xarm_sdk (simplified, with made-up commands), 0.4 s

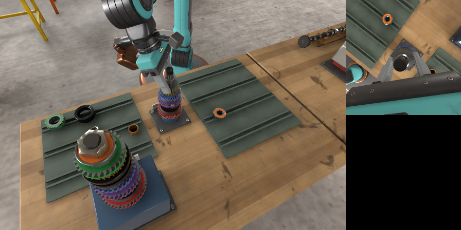R 647 -296 171, 23 32 -92, 82 -58 0, 48. Camera 1014 -424 559, -54 21 -82, 34 94 1
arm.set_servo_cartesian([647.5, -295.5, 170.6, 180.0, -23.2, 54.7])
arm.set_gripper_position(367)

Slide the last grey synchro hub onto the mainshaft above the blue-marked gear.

arm.set_servo_cartesian([646.4, -295.3, 168.5, 180.0, -23.3, 55.2])
arm.set_gripper_position(497)
